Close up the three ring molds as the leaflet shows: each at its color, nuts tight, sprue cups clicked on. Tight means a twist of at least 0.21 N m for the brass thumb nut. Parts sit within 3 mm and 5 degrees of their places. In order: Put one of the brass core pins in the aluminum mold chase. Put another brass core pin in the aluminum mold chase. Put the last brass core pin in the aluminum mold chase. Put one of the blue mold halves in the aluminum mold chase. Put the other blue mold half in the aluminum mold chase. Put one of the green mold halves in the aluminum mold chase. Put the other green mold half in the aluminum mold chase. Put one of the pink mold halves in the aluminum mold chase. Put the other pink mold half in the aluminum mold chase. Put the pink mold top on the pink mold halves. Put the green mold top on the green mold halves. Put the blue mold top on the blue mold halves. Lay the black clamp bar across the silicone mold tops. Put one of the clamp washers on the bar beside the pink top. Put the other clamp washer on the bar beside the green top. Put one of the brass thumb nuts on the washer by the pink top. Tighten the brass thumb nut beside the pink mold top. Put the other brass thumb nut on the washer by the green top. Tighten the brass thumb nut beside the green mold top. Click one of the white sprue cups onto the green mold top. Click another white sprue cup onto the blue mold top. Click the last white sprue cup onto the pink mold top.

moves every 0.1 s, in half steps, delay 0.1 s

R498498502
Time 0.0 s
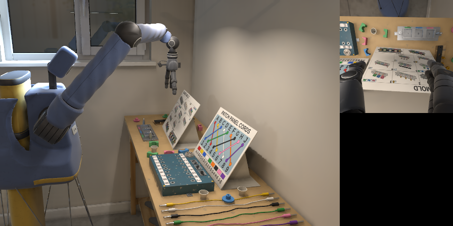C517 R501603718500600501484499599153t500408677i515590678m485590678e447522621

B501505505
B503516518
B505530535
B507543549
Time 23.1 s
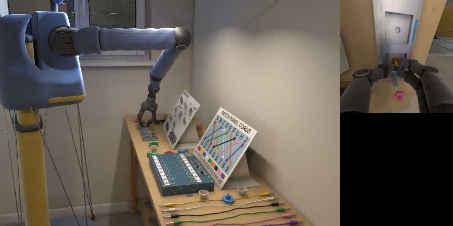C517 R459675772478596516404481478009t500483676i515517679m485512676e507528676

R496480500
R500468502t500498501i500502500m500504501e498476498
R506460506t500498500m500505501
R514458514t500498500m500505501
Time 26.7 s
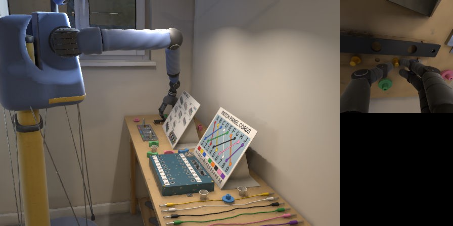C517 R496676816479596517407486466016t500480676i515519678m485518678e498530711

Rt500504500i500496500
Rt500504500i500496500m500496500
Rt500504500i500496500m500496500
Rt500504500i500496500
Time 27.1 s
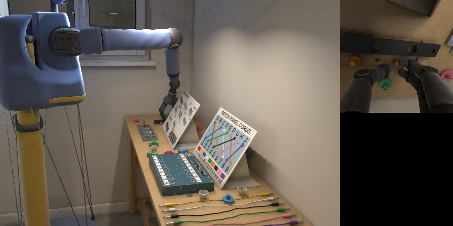C517 R496676816479596517407486466008t500485676i515515678m485514678e498530711

Rt500499500i500501500m500496500
Ri500501500m500496501
hold
Rt500503499i500497499m500501500
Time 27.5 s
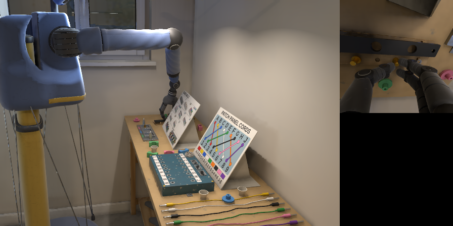C517 R496676816479596517407486466005t500485677i515515678m485510678e498530711

Rt500506498i500495498m500499498
Rt500509497i500493497m500497497
Ri500493498
hold
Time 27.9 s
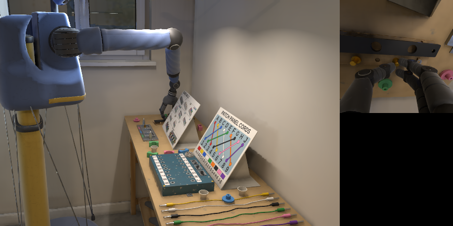C517 R496676816479596517407486466002t500487676i515514678m485509677e498530711

hold
R498486500i500491497
R498474500
R494466498
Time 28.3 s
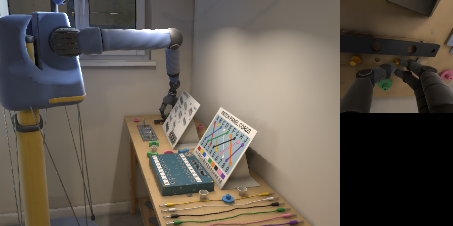C517 R496675816479596517407486466000t500489676i515514679m485506676e499530711

R488462492
R480466483
R471472473e505474480
R465480457498498502500e509476470
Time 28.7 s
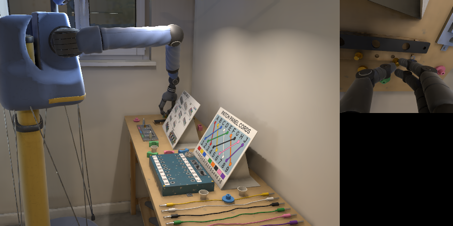C517 R495669815480596517407486466000t500489676i515514678m485506676e500525707

R460484443
R456492425496500502500
R454494415496500502500
R451496409496500504500
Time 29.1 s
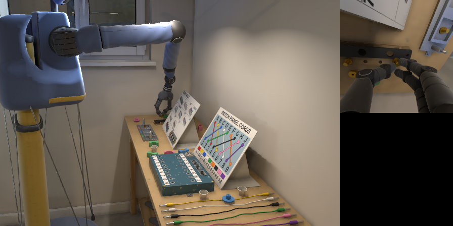C517 R486665803479597516407485466000t500489676i515514678m485506676e502520698

R451498409496498504500e514490436
R453500409496498504500
R453500407494500504500
R455498409
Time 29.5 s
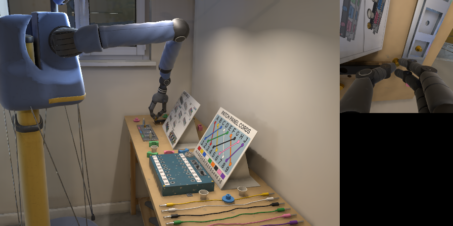C517 R476665783477596514408483466000t500489676i515514678m485506676e505517683

R458498413496498504500e512524422
R464498419496498504500e510534422
R472500433e504518442
R477502447
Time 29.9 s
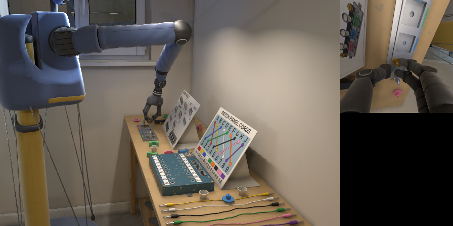C517 R468665766475596512408480466000t500489676i515514678m485506676e508520666

R483502460
R489508472
R492510484498500502500
R494510494
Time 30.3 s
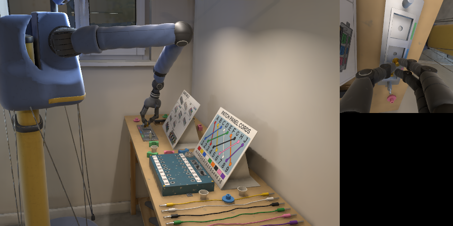C517 R464666754475596511408480466000t500489676i515514678m485506676e508521658

R498506500498500500500
hold
hold
R496498500
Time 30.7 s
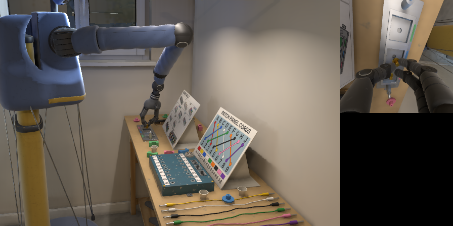C517 R464668753474596510408479467000t500489676i515514678m485506676e508523659

hold
hold
Rt500504498i500490496
hold
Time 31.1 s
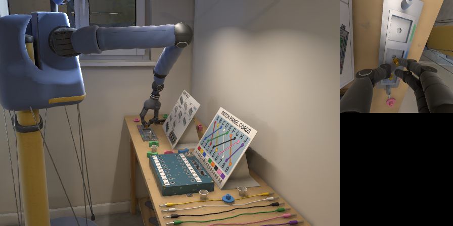C517 R464668753474596510408479467000t500489676i515514678m485506676e508523659

R498502502
R498506500
R498508500
R498508500
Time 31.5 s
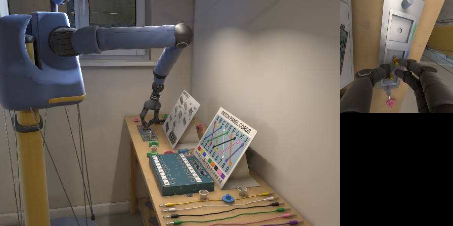C517 R464670753474596510408479467000t500488676i515514678m485506676e508523659

R496510500
R496510502
R498508502498500500500
R498506502
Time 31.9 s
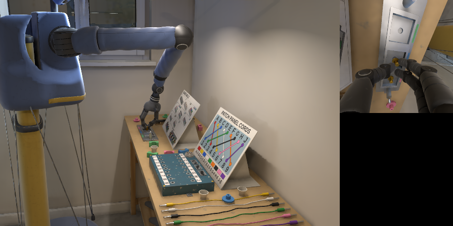C517 R464672753474596510408478467000t500488676i515514678m485506676e508525659

R498504500
R498502500
R498502500
R496502500
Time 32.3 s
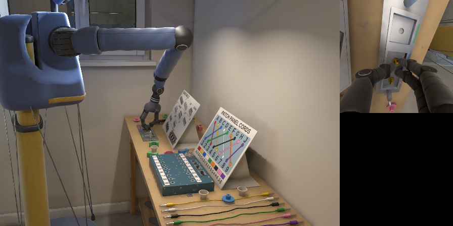C517 R464674753474596509408478467000t500488676i515514678m485506676e508526660

R496504502
R498504502
R498506500
R496506500e502520490
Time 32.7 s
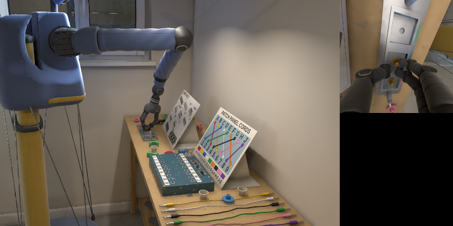C517 R464675753474596509408478467000t500488676i515514678m485506676e508527661

Re502524486
hold
R498498500500500500500
hold
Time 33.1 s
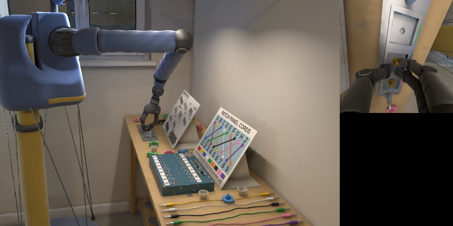C517 R464676753474596509408478467000t500488676i515514678m485506676e508531659

Rt500504499i500493497
Rt500501500i500498499
Rt500499500i500501500m500501500
Rt500498500i500502500m500503500
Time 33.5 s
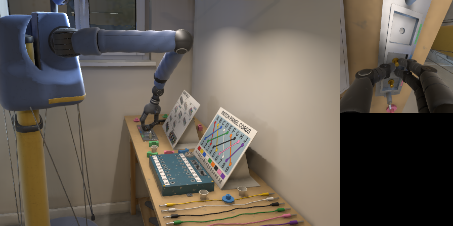C517 R464676753473596509408478467000t500487676i515514678m485506676e508531659

Rt500497500i500503500m500504500
hold
Rt500498500
Rt500498500i500500499
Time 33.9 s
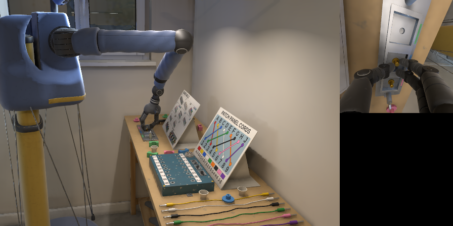C517 R464676753473596509408478467006t500485676i515517678m485509675e508531659

Rt500497500i500499500
R496496500
R496494500
R496484500
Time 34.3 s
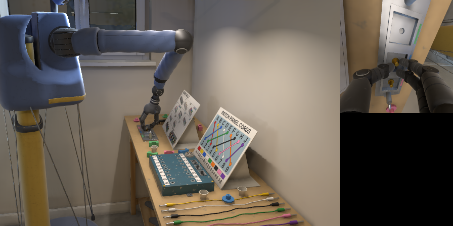C517 R463676753474596509408478467007t500484676i515517678m485510676e508530659

R496476502t500497500i500502500m500502500
R500470508m500505501
R505472518t500498501m500507502e498480512
R509478536m500506502
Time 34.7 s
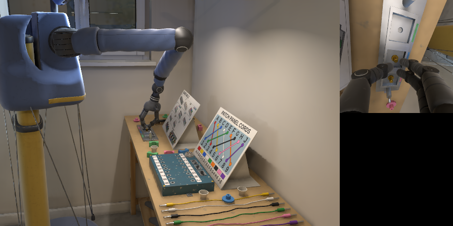C517 R464671754474596509408478467012t500481676i515518678m485512676e508528658

R513484554
R522486573502500498500m500502501
R528484585m500502501
R533480595502500498500e494496568
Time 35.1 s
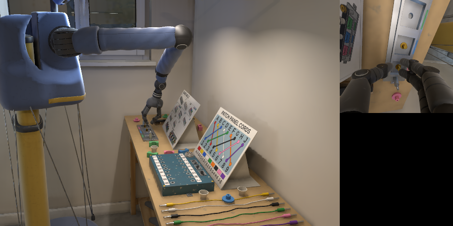C517 R467668764474596510408478467015t500480677i515518678m485517678e508526667

R533480597504500498500m500501500e490496572
R535480597504500496500e490498568
R537482593e488496570
R541482595504502496500
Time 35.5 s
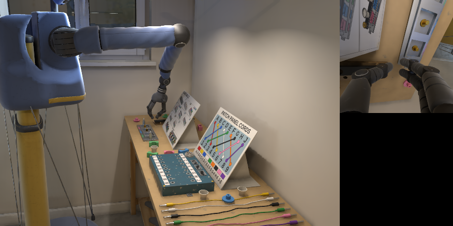C517 R475664785475596511408480466016t500480677i515518678m485518678e506524682

R545484595
R549488591504500496500
R554488586504500496500
R562492578e482508563
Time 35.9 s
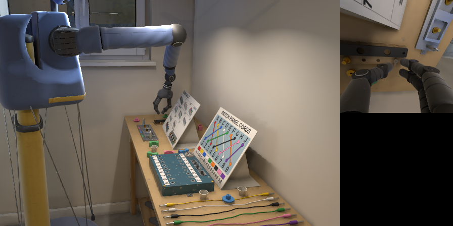C517 R486662805476596513408482466016t500480677i515518678m485518678e503524697

R568498568504502496500e478510563
R571506550
R577512536504500496500
R575514522
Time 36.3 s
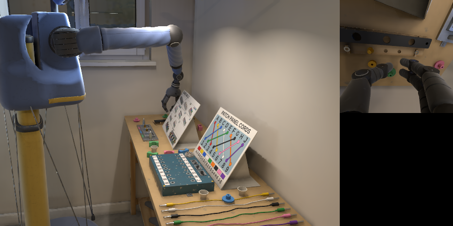C517 R503662820478596515407484466016t500480677i515518678m485518678e498526710

R568518514
R556516510502502496500
R542514509
R524514505
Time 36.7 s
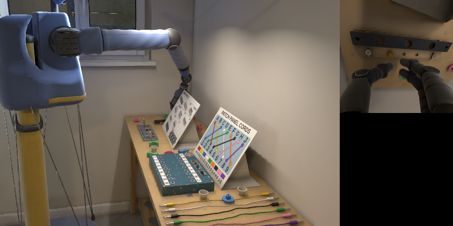C517 R517666823479596516407485466016t500480677i515518678m485518678e496531716

R512516502
R504512500
R500506500
hold
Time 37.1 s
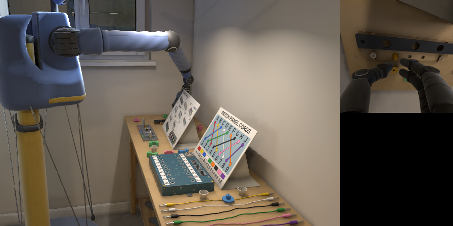C517 R520669824479596516407486466016t500480677i515518678m485518678e495534718

hold
hold
R498506500
R498514500
R496520498
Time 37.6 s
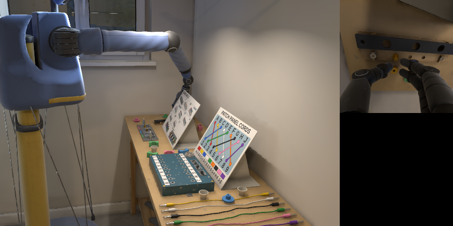C517 R520670824480597517407486466016t500480677i515518678m485518678e495535718

R496522498
R496518500
R496512502
hold
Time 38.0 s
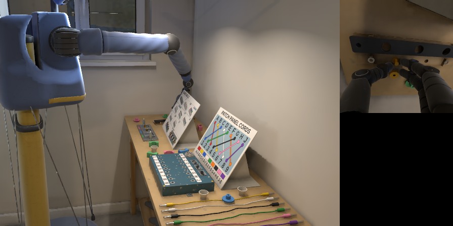C517 R520675823479596516407486466016t500480677i515518678m485518678e495538719

R496500500
Rt500505500i500495500m500496500
Ri500494500m500495500
Rt500505500
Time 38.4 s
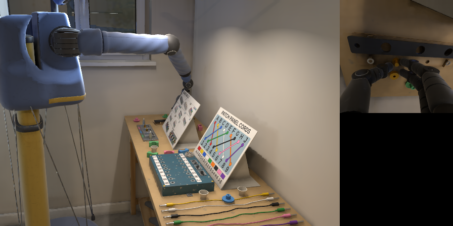C517 R520676823480597516407486466015t500481677i515518678m485518678e495539719

Rt500505500i500494500m500495500
Rt500503500i500499500m500495500
Rt500500499i500499499m500495500
Rm500495500
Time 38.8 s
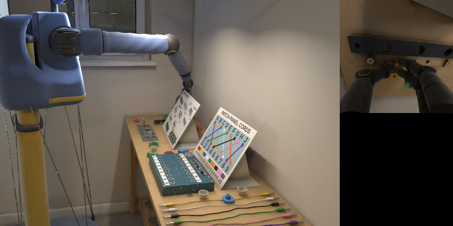C517 R520676823480597516407486466005t500486677i515513679m485512678e495539719

Rt500504498i500495498m500499499
Rt500508498i500493498m500498498
Rt500510497i500491498m500497498
Ri500491497
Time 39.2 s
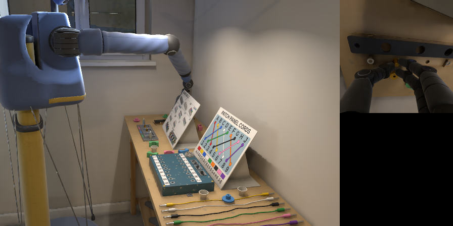C517 R520676823480597516407486466003t500486676i515513678m485508678e495539719

hold
Ri500490496
hold
hold
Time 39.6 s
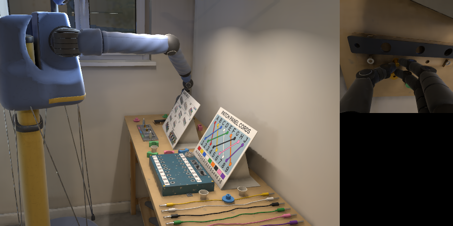C517 R520676823480597516407486466000t500488676i515514679m485505676e495539719

R498486500
R496474500
R492464502
R484462500
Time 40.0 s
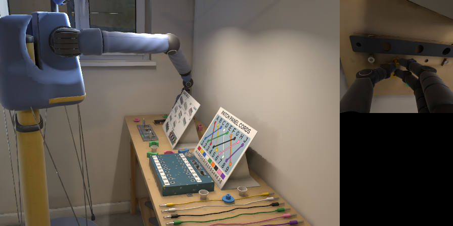C517 R520674823480597517407486466000t500488676i515514679m485505676e495537719

R468466501e500478498
R454472503e500482498
R442476504e502484496
R436478496498500502500
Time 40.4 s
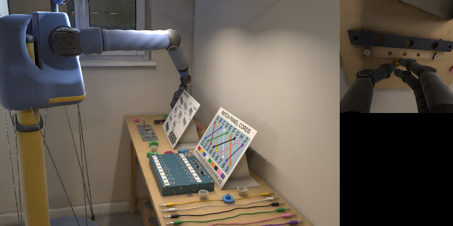C517 R514667824480597517407487466000t500488676i515514679m485505676e496531716

R434478484
R437476468498498504500
R436476446
R438476430498500504500
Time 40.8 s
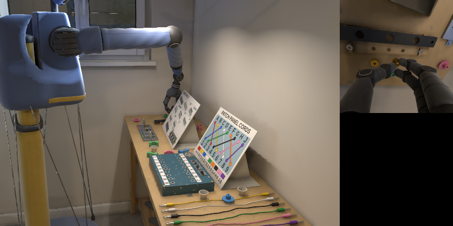C517 R501662820479597516407485466000t500488676i515514679m485505676e499527710

R442480418e522482429
R445482411498500504500e520480425
R451488407496498504500
R455496403496498506500
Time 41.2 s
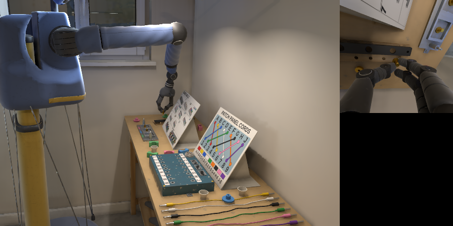C517 R488658804478596515407484467000t500488676i515514679m485505676e504522694

R463500403
R467504401496500504500
R467506399e510498422
R469508401496498504500e508502422
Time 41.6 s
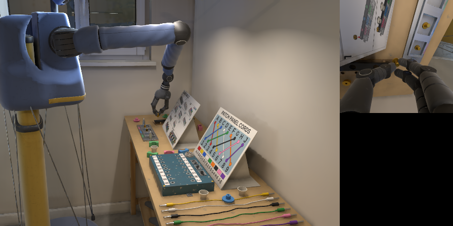C517 R480658782476596514408481466000t500488676i515514679m485505676e507521676

R471510401e506504420
R473514399498500504500e502508418
R475514401498500504500e500506418
R475514401496500504500t500506498i500489496
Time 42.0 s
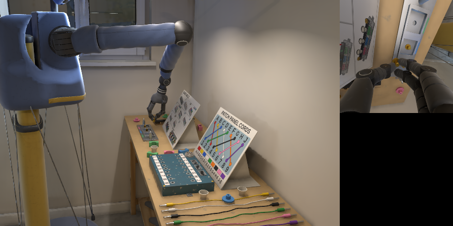C517 R474661760474596513408479466000t500488676i515514679m485505676e508521658

R478510413
R480510425
R484508442498498502500
R487508456e495520458
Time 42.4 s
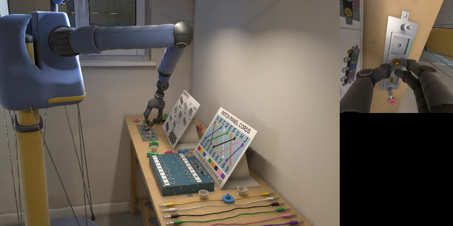C517 R470664741472595512408478467000t500488677i515513679m485505676e507522641

R489512472e497530464
R494514484e497536474
R498510494
R498506500
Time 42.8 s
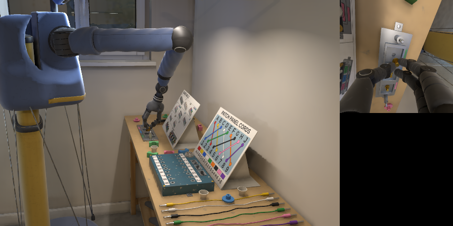C517 R468667734471595511409476466000t500488677i515513679m485505676e506527633

hold
R496500502
hold
hold
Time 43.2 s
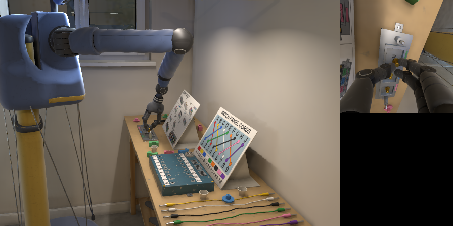C517 R468668734471595511409476466000t500488677i515513679m485505676e506529633

hold
R498500500
R498504500
R496508500
R496508500
R498508500500500498500
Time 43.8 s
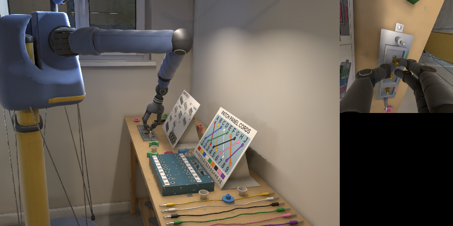C517 R468670733471595511409476466000t500488677i515513679m485505676e506530634

R498508500
R498508500
R498508500
R498506500
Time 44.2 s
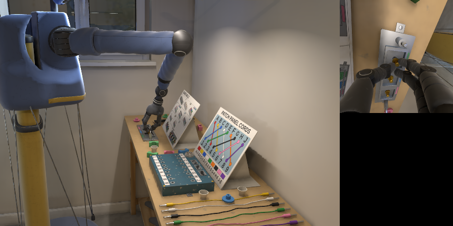C517 R468672733472595511409477466000t500488677i515513679m485505676e506531634

hold
R496502502
R496502502
R498502500
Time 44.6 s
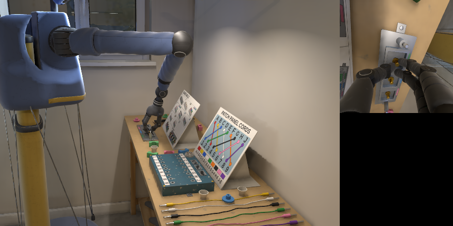C517 R468673733472595511409477466000t500488677i515513679m485505676e506532634

R498504500
R496506500
R496506502
R498504502
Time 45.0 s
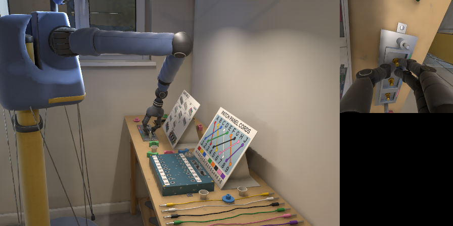C517 R468675733472595511409477466000t500488677i515513679m485505676e506533635

hold
hold
hold
Rt500503499i500494498
Rt500499500i500499500
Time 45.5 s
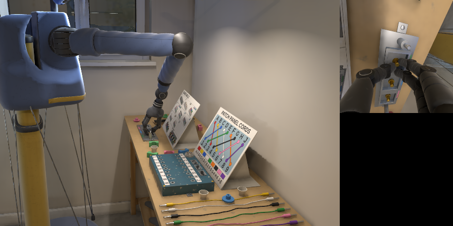C517 R468676733472595511409477466000t500488677i515513679m485505676e506534635

Rt500498500i500502500m500502500
Rt500497500i500503500m500503500
Rt500497499i500504499m500505500
R498498500t500495500i500504499m500507501
